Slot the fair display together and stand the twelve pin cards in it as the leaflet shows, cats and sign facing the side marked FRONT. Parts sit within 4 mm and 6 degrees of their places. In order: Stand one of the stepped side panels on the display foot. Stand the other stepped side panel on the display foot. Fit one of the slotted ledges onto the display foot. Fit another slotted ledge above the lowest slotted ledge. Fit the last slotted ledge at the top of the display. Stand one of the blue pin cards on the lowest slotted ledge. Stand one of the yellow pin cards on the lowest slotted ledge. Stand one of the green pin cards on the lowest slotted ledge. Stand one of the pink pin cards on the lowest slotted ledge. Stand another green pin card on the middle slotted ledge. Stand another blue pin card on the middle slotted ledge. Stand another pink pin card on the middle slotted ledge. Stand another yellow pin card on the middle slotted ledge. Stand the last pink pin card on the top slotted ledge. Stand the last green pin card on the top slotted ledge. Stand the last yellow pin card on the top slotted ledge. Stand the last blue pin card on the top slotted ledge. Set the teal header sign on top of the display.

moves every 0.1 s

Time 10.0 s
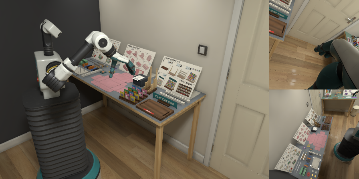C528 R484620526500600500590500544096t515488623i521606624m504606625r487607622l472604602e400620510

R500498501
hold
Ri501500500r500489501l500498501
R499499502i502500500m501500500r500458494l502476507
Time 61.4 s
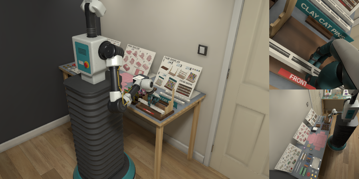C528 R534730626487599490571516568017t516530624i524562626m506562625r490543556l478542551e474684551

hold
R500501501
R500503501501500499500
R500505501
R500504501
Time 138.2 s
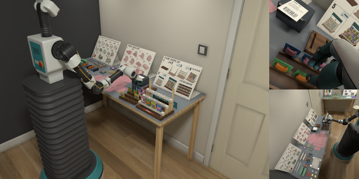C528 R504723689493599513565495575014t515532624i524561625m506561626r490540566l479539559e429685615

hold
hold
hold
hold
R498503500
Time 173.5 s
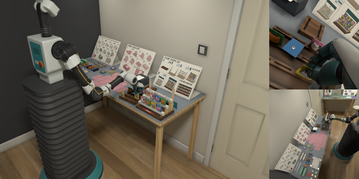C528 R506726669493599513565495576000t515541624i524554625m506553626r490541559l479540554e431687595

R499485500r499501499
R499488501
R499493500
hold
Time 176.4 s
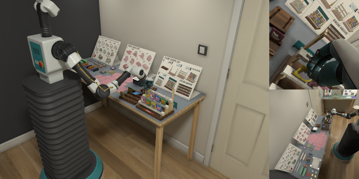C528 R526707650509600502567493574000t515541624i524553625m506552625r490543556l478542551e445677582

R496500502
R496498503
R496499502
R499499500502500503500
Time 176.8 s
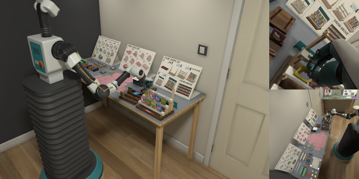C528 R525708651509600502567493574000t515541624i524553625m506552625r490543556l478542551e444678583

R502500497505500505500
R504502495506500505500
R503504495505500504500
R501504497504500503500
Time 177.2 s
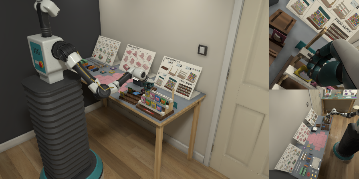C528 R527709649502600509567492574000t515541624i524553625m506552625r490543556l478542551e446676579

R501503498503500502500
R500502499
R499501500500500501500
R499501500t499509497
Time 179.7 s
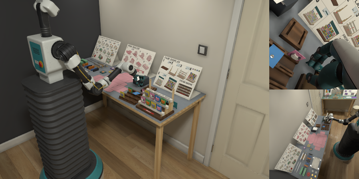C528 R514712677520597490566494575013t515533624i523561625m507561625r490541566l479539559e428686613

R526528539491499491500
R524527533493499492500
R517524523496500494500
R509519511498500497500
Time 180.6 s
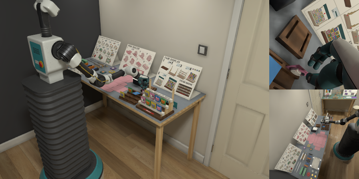C528 R523724688529594481565495576013t515533624i523561625m507561625r490541566l479539559e431678630

R499504501
R498509501t500504500i500496500m500496500
R497512502
R497511501t500504500i500496500m500496500
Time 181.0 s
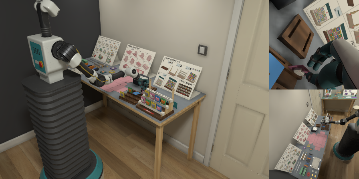C528 R523728689529594481565495576008t515535624i524558625m507558625r490541566l479539559e431678630

R498507501t500504500i500496500m500495500
Rt500504500i500496500
Rt500504500i500496500m500495500
Rt500504500i500496500m500496500
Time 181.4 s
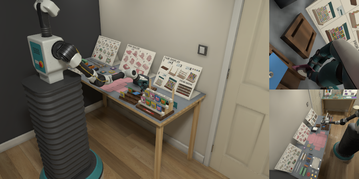C528 R523730689529594481565495576000t515539625i524554625m507554625r490541566l479539559e431677631

Rt500502499i500499499m499499499
Rt500507497i499498499m499498498r500500497l500500498
Ri499499499
R499497499t501507498i499497499m500496499r500500497l501500497
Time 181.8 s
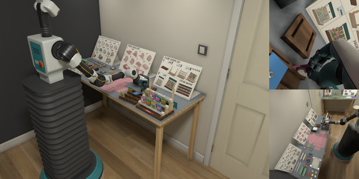C528 R522730689529594481565495576000t515540624i523553625m506553625r490541564l479539558e431677631

R499495499r500500497
R498492499r500500497l501501498
R498490499r500500497l500501498
R498489500
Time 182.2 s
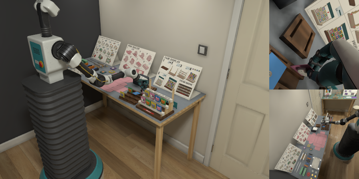C528 R522729689529594481565495576000t515540624i523553625m507553626r490540561l479540555e431678630

R499488500
R499486500r500501498l500501499
R499485500
R498488500
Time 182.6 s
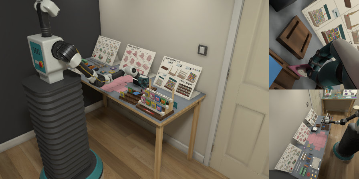C528 R522724689529594482565495576000t515540624i523553625m506552625r490541559l479541553e431678630

hold
R499496500
hold
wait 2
R499490499500500499500t500508498i500496499m499496498r499501500l500500499
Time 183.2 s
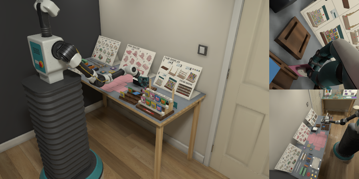C528 R522723689529594481565495576000t515540624i523553625m506552625r490541558l479541553e431678630

R501480499499501499500t500510497i499496499r499501499
R508468496499501499500m500495497r500501498l500501498
R517460492499501498500i499495498r500501498
R527457487
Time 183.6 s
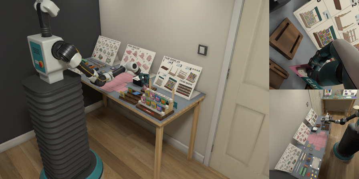C528 R526713687530593480566495575000t515541624i523553625m507552625r490543557l478542551e434676630

R533458482498501498500
R536461477
R535465472498501499500
R533471464498501498500
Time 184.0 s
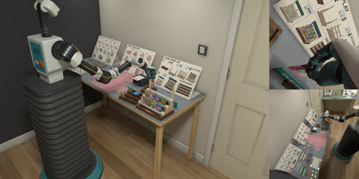C528 R540698679531592478566495575000t515540624i524552625m507552625r490543556l478542551e444670628

R529478458
R525486451498501497500
R522492447
R519496446498501498500
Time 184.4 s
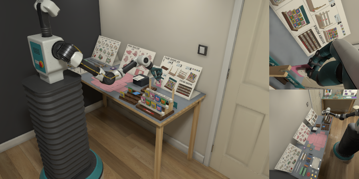C528 R550693661534591475567495574000t515540624i524552625m507552625r490543556l478542551e452668616

R519496446498501498500t501510496
R518497447498501498500
R518497447498501498500
R517498449498501498500
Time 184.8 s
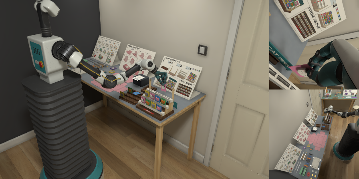C528 R558692640536589473568495573000t515540624i524552625m507552625r490543556l478542551e456667601

R516500454498501498500
R510507469
R504512485500500499500
R499510496
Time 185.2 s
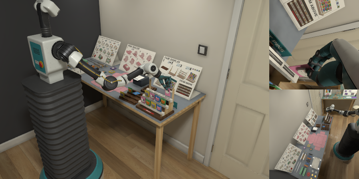C528 R563695627537588471568495573000t515540624i524552625m507552625r490543556l478542551e458666592

hold
hold
R499497500
hold
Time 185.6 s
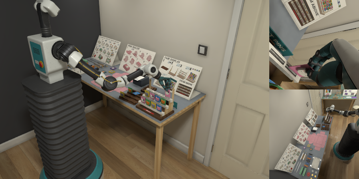C528 R563696627537588471568495573000t515540624i524552625m507552625r490543556l478542551e457666591

R499498500500501500500
R498499501501502500500
R498501501501502500500
R498502501
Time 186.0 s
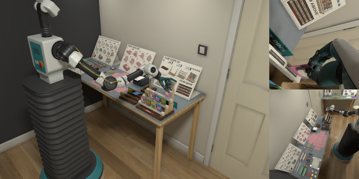C528 R563697627536589471570494571000t515540624i524552625m507552625r490543556l478542551e457667592

R498502500
R498502500
R498502500
R497500501
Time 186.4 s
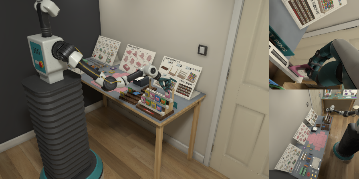C528 R563699627536589471570495571000t515540624i524552625m507552625r490543556l478542551e457667592

R496498502
R496498503t502510497
R497499501502500501500
R500499498504500504500
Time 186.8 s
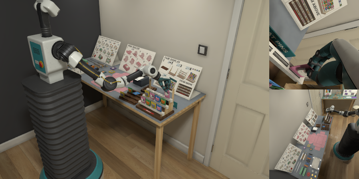C528 R562699628536589473570494571000t516540624i524552625m507552625r490543556l478542551e457667592

R502500496506500505500
R503502496505500505500
R502503496504500504500
R501503497503500503500
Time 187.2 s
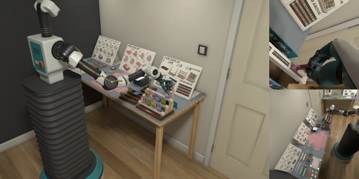C528 R564701627530593478570494571000t516540624i524552625m507552625r490543556l478542551e459665592

R500502498
hold
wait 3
R498498500t501508498i499497499m499496499
R498497500t500503499i500499499m500499499
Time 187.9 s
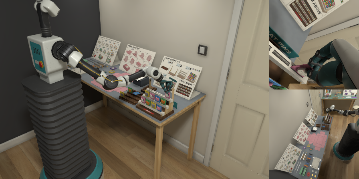C528 R564701627529593479570494571000t515540625i524553625m507552625r490543556l478542551e459664592

Rt500499500i500501500m500501500
Rt500497500i500503500m500503500
Rt500495500i500505500m500505500
Rt500493500i500507500m500508500r500499502l501498502
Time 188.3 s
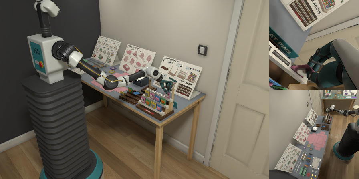C528 R564701627529593479570494571006t515536625i524557625m507557625r490543556l478542551e459664591

Rt500495500m500506500r500498506l500499502
R498495500r500499504l500498505
R498487500
R496478501501500501500r500500502
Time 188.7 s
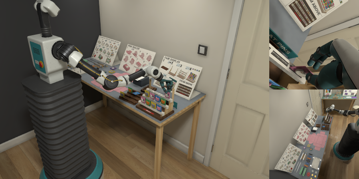C528 R564699627529593479570494571014t515533625i524561625m507561625r490541561l478539556e459664591

R489472505503499503500m499500500l501500502
R479474511505499505500r500500502
R466489519506499506500r500500502l500500502
R456505525505499506500r500500502l500500502
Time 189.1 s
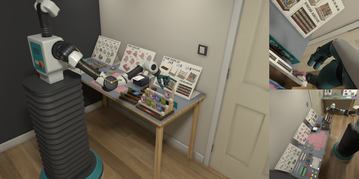C528 R555693632523596485570494571014t515532625i524561625m506562625r490541564l478539558e459664587

R451514528504498506500r500500502
R450515529504498505500
R450516530504499505500r500499501
R451516531504499505500r500499501
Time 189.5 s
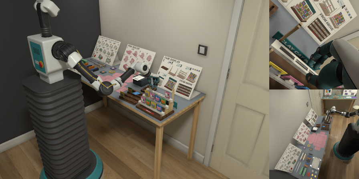C528 R536699643517598491569494572014t515532625i524561625m506562625r490541566l478539559e451673584

R453516533505499505500
R455515535505498505500
R457516537505498506500
R459516540505498506500
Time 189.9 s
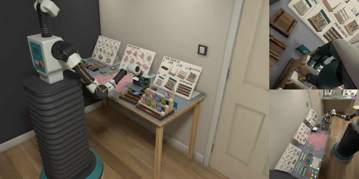C528 R519706657511599498568494573014t515532625i524561625m506562625r490540566l478539559e441681590

R463516543505499506500
R466516546505499506500
R468516547505498506500
R469516547505498506500
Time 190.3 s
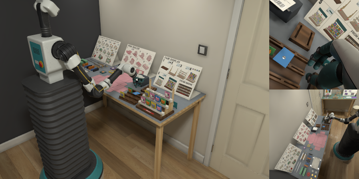C528 R506713675503600504567495574014t515532625i524561625m506562625r490540566l478539559e431687605

R470515548505498506500
R470515548505499506500
R472515545505499505500
R476516538505499504500
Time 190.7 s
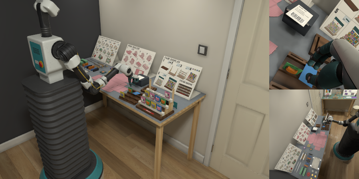C528 R495719693495599511566495575014t515532625i524561625m506562625r490540566l478539559e422687619

R484516524
R491514511502499501500
R496508503
hold
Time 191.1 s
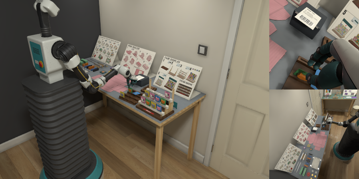C528 R492724698493599513565495576014t515532625i524561625m506562625r490540566l478539559e419687622

hold
hold
R499504501
R498510501t500505500i500496500m500495500
R498513501
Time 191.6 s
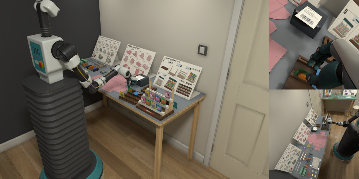C528 R492726698493599513565494576012t515533625i524560625m506560625r490540566l478539559e419687622

R498511500t500505500i500495500m500495500
R498506500t500505500i500495500m500495500
R498502500t500505500i500495500m500495500
Rt499505500i499495500m500495500
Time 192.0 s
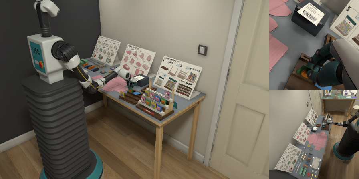C528 R492730699493599513565494576000t515539625i524554626m506554626r490540566l478539559e419687622

Rt500504498i499498499m500498499
Rt500507497i499498499m500498498r500500497l501500498
hold
Rt501508498i499496499m500496499r500500497l501500497
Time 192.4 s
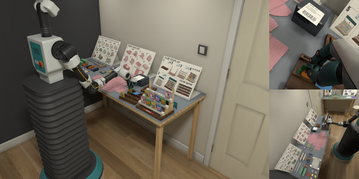C528 R492730699493599513565495576000t515540624i524553625m506553625r490540564l479539558e419687622

R499497500m500495499r500500497
R499495500r500500497l500500498
R499493500
R499491500r500501498l500501498
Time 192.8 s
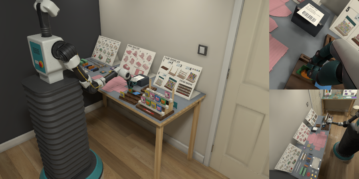C528 R492729699493599513565494576000t515540625i524553626m507552626r490540561l479540555e419687622

R499489500
R499488500
R499486500r500501498l500501499
R499486500
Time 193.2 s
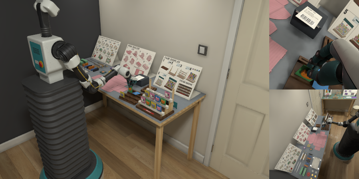C528 R492725699493599513565494576000t515540625i524553626m507552626r490541559l479541554e419687623

R499487500
hold
hold
hold
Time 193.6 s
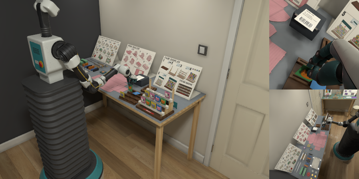C528 R492722699493599513565494576000t515540625i524553626m507552626r490542558l478541553e419686623

R501492493t501510496m499495497
R503485485499501500500t501511496i499495498r499501499l500500499
R508475474499501499500t501512496
R511468465499501498500r500501498l500500498
